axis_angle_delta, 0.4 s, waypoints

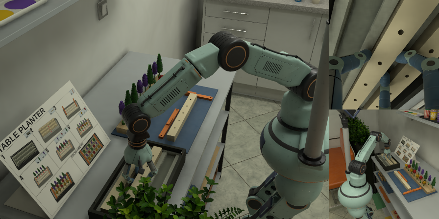R 463 427 65, 0 0 -100, 100 1 0, 41, tips 0 -31 147, 22 15 146, -23 15 146. Base. Camera 80 1215 981, 28 -76 -59, -94 -34 0

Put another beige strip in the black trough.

position: -0.1 0.0 -0.1; gripper: 5.8; thumb: 0.0 -1.1 -0.1; index: 1.1 0.6 0.0; middle: -1.0 0.6 0.0
